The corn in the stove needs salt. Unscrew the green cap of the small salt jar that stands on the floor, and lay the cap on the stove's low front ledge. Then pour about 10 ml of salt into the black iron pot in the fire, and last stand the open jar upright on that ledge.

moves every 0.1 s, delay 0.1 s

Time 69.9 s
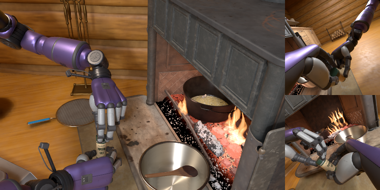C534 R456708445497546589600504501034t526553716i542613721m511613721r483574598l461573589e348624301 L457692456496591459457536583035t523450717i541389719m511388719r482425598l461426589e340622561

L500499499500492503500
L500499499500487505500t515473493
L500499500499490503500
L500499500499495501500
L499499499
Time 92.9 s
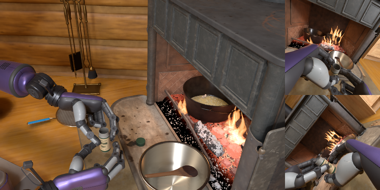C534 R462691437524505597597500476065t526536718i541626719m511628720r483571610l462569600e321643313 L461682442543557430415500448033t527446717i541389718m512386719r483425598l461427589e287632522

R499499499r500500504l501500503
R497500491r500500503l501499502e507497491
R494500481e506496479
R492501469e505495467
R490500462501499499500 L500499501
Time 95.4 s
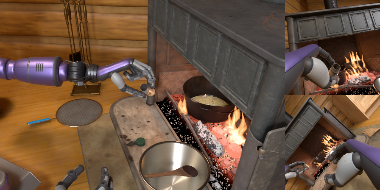C534 R454692406524505597597500476065t526536718i541627719m511627719r483571616l463568605e314641283 L506669512578559478437571468033t527447717i541389718m511386719r483425598l461427589e306641521

L521497515513493494500
L516499509510494495500
L511499505507495496500
L507499502504497498500
hold
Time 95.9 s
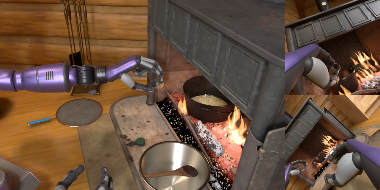C534 R454692406524505597597500476065t526536718i541627719m511627719r483571616l463568605e314641283 L516667520584554496446581478033t527447717i541389718m511386719r483425598l461427589e317650503

hold
hold
L500499500500499499500
hold
hold
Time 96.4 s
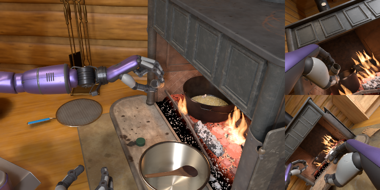C534 R454692406524505597597500476065t526536718i541627719m511627719r483571616l463568605e314641283 L517668520584554497447582479033t527447717i541389718m511386719r483425598l461427589e318651500

hold
hold
Lt500477494m499514495
hold
L504499503
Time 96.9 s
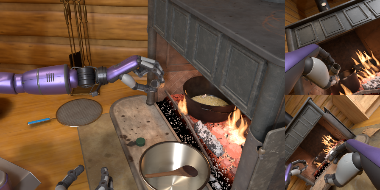C534 R454692406524505597597500476065t526536718i541627719m511627719r483571616l463568605e314641283 L517668520584554498447582478033t527447717i541390718m511387719r483425598l461427589e318651499

L511499507501500500500
L520499511503501500500
L527499514505501501500
L536499514508501500500
L543500514512501500500
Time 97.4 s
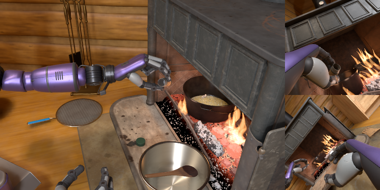C534 R454692406524505597597500476065t526536718i541627719m511627719r483571616l463568605e314641283 L527668525584554500447583484033t527447717i541390718m511387719r483425598l461427589e327652504

L547501514515501500500
L548500515516501500500
L548500515515501501500e556496505
L548501515515501501500t499476493e556494502
L547501514515501500500e557492500
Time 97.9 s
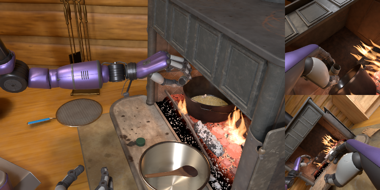C534 R454692406524505597597500476065t526536718i541627719m511627719r483571616l463568605e314641283 L554669534584552512447584509033t527447717i541390718m511387719r483425598l461427589e354651510

L547501514515500500500
L547501515515500500500
L546500514515501501500
L532499508516501501500
L513496501517501501500
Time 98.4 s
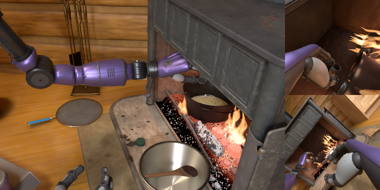C534 R454692406524505597597500476065t526536718i541627719m511627719r483571616l463568605e314641283 L580670543586546524448578535033t526447717i541390718m511387719r483425598l461427589e384645509

L501496495517501501500
L498496494517501500500
L498497494517502500500
L498497495517502500500
L499497496515502500500
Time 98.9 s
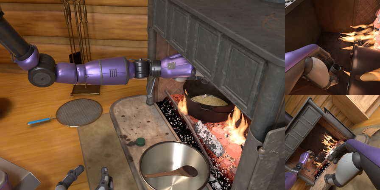C534 R454692406524505597597500476065t526536718i541627719m511627719r483571616l463568605e314641283 L581669541586536536448561560033t526447717i541390718m511387719r483425598l461427589e386644511

L499498496511502500500
L498498498507502499500t502474492i499511497
L498498499505502500500
hold
L500498500500500500500
